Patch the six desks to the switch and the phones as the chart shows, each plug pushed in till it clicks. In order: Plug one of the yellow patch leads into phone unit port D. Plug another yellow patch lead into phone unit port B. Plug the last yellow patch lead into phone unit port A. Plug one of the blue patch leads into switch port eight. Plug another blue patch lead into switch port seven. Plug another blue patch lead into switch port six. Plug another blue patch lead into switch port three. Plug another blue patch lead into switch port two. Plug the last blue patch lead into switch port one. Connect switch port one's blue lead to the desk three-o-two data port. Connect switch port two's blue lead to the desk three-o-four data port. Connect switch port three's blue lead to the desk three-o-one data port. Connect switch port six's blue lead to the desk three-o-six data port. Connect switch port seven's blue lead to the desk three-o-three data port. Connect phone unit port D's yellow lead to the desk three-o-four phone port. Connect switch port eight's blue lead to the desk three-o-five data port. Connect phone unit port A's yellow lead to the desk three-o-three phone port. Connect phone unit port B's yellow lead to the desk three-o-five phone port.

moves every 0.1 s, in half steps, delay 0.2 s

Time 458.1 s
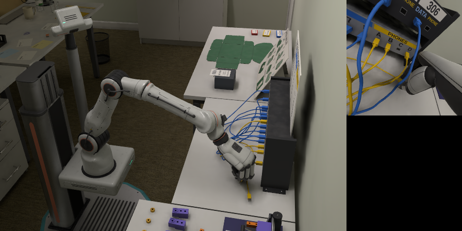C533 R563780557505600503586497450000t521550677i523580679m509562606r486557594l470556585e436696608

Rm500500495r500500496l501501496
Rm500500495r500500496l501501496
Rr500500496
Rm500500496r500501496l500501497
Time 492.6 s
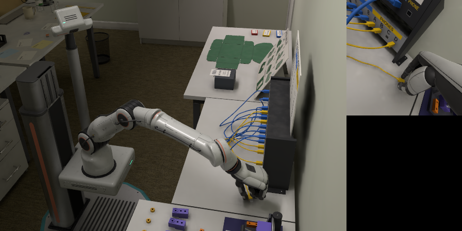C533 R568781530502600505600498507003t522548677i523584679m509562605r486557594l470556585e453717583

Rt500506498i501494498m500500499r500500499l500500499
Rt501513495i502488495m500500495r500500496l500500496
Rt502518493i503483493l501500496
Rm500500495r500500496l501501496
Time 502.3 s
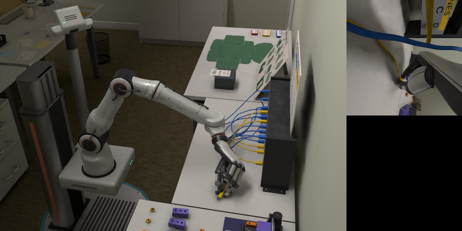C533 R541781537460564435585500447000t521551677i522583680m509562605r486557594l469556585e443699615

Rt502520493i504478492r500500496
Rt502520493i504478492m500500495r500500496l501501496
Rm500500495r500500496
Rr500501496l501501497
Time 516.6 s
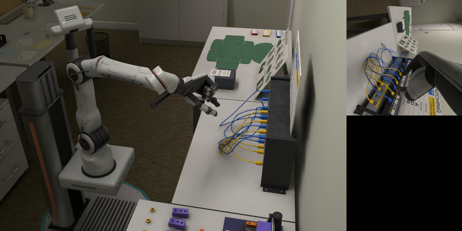C533 R534714589575563482524500597027t521533676i522600678m509562606r486557594l470555585e397687626

R478490505
R493496500
hold
hold
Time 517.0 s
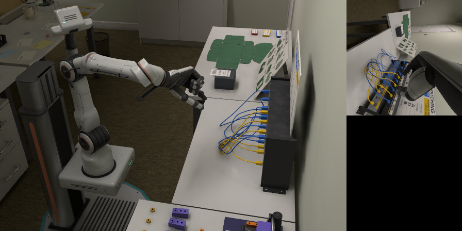C533 R523709592575563482524500597027t521533676i522600678m509562606r486557594l470555585e390687631

hold
hold
hold
hold
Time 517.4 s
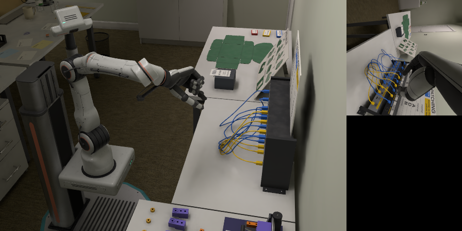C533 R523709592575564482524500597027t521533676i522600678m509562606r486557594l470555585e391687631

hold
hold
hold
hold
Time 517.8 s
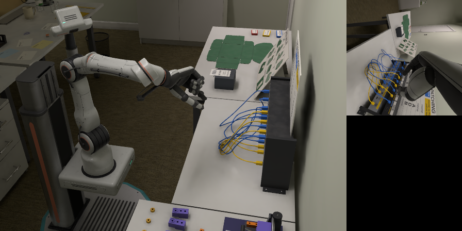C533 R523709592575564482524500597027t521533676i522600678m509562606r486557594l470555585e391687631

hold
hold
hold
hold
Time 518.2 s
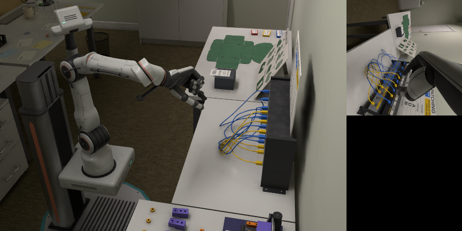C533 R523709592575564482524500597027t521533676i522600678m509562606r486557594l470555585e391687631

done
